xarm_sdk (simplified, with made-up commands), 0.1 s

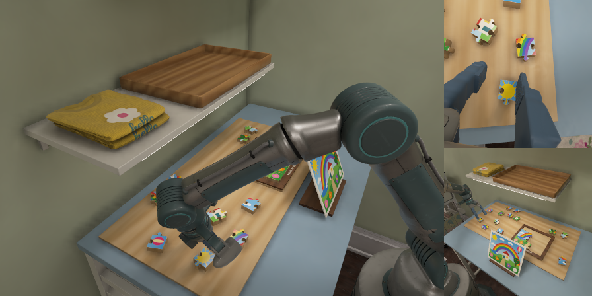R 458 305 66, 4 -44 -90, -100 6 -7, 57. Base. Camera 75 653 694, 60 -59 -54, -71 -71 -1
arm.set_servo_cartesian([457.7, 304.6, 65.7, -175.7, -25.6, -95.0])
arm.set_gripper_position(538)
base.move(0.0, 0.0, 0.0)

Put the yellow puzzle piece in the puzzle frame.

arm.set_servo_cartesian([448.2, 325.2, 57.0, -180.0, -28.4, -85.1])
base.move(0.1, 0.1, 0.0)
